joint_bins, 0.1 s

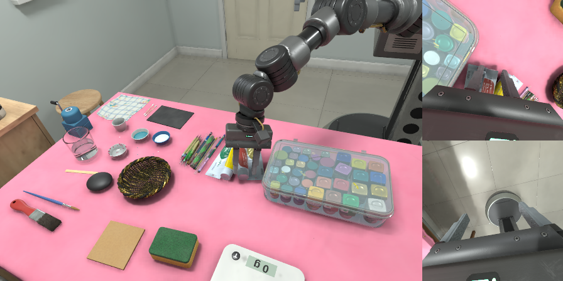R joints 150 -15 -129 87 -29 60 -155, 452 69 212, 0 0 -100, 0 -100 0, 110. L joints -58 129 -41 43 9 51 -116, 411 894 45, 1 31 -95, 91 39 13, 38. Torso joints 497. Camera 238 1338 581, 38 -64 -66, -90 -42 -11

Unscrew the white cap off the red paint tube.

128 128 128 128 128 128 128 255 125 127 130 127 128 127 129 87 128
